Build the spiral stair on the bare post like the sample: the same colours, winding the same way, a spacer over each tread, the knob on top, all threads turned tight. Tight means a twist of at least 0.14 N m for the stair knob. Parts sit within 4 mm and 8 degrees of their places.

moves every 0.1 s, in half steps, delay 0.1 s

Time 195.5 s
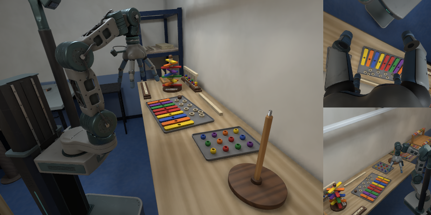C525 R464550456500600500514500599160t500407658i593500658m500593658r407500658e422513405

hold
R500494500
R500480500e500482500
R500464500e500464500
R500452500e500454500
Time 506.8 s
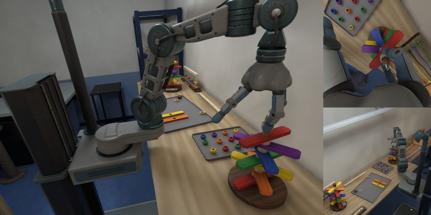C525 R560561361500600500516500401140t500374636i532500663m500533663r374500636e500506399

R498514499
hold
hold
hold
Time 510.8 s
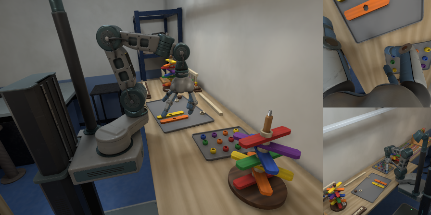C525 R514587442500600499571499430148t500374636i541500658m500541658r374500636e445502441

R459536587502478501500
R461534588502478501500e489496510
R461534588502478501500e495494515
R462536586501478498500
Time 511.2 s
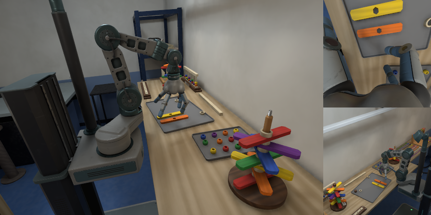C525 R506594460500600499582500442148t500374636i541500658m500541658r374500636e442501442

R469542570501482498500
R480552546502488501500
R492552523502494501500
R497540507
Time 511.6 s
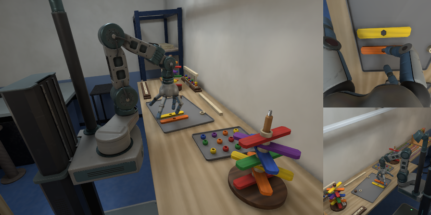C525 R500604473500600499588500452148t500374636i541500658m500541658r374500636e444501446

R498522499
hold
hold
hold
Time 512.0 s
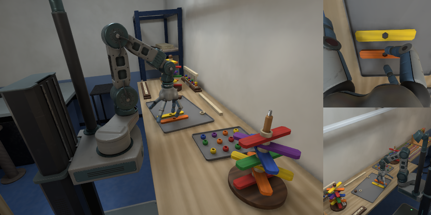C525 R499608473500600500588500452148t500374636i541500658m500541658r374500636e447501447

hold
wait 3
R502510501e504500511
R504520502e512502517
R502526501e516502518
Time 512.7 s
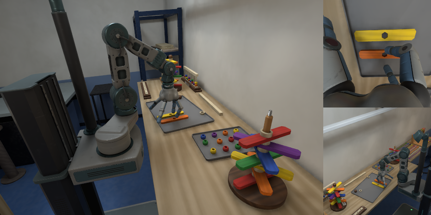C525 R500609473500600500588500452148t500374636i541500658m500541658r374500636e448501448

R502528501e515504516
R500524500e511504514
R500518500
R500510500
